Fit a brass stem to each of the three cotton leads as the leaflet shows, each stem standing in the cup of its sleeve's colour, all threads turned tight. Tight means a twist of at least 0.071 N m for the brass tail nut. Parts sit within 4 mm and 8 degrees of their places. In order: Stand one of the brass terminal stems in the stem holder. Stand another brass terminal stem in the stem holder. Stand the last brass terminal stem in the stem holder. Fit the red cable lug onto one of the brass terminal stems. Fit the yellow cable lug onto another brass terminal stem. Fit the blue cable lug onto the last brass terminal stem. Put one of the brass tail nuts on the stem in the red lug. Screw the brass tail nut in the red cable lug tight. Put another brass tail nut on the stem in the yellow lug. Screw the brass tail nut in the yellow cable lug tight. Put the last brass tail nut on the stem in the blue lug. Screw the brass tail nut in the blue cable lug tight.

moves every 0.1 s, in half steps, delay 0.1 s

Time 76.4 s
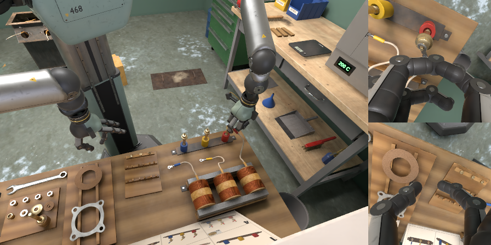C550 R425650352500600501574499567022t500480645i523602629m500519646r477602629e382554298 L559658379495600498582506556028t500517638i523522597m500471646r477522598e550544442

L500450502
L498460500
L498480502
hold
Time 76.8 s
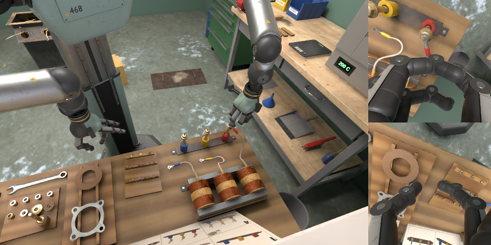C550 R425650352500600501574499567022t500480645i523602629m500519646r477602629e382554298 L559648380495600498582506556029t500518638i523522597m500471646r477522598e551539445

hold
L492498497500492498500t500501492i500490524m500487498r500490523
L481498491502482494500t500501491i500439553m500490493r500439552
L471500486501472492500i500377529m500496489r500377529
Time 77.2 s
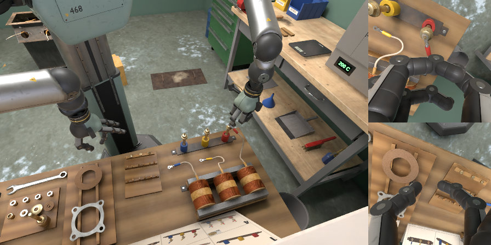C550 R425650352500600501574499567022t500480645i523602629m500519646r477602629e382554298 L559648379495600498581505558030t500517637i523521601m500469646r477521601e551538445

L464500481501466490500i500384508m500504487r500384509
L460502477501460488500m500508490
L454502474501454488500m500510495e487508461
L452502472501450486500t500510497m500510498
